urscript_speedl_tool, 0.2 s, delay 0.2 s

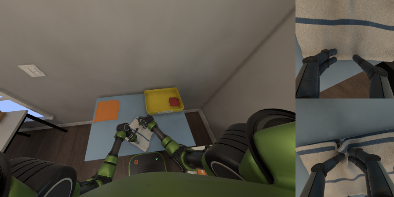R -46 977 330, 1 100 -1, 78 -1 -63, 5, tips 0 -8 144, 12 14 146, -12 15 146. L -127 957 186, -1 100 0, 83 1 -56, 38, tips 0 28 145, 12 -26 147, -12 -27 146. Base. Head -8 56. Camera 1779, 0 83 56, 100 0 0

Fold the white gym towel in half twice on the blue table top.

speedl(in_tool([0.000, 0.000, 0.000, 0.00, 0.00, 0.00]), a=5) # right
rq_move(255) # right
set_thumb([0.000, 0.000, 0.000]) # right
set_index([0.000, 0.000, 0.000]) # right
set_middle([0.000, 0.000, 0.000]) # right
speedl(in_tool([0.007, 0.006, 0.055, 0.01, 0.00, -0.03]), a=5) # left
rq_move(164) # left
set_thumb([0.000, 0.000, 0.000]) # left
set_index([0.000, 0.000, 0.000]) # left
set_middle([0.000, 0.000, 0.000]) # left
set_base([0.000, 0.000, 0.00])
set_head([0.00, 0.00])
